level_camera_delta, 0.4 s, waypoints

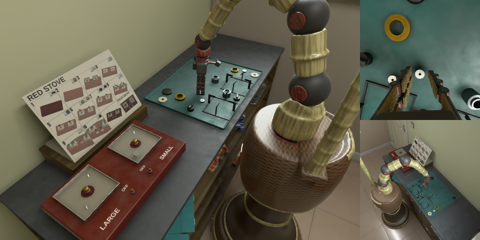R 104 773 1107, 0 100 0, 14 0 99, 40. Base. Camera 816, -1 67 74, 100 2 0

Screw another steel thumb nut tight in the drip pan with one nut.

R500509499500500500500 B500500500
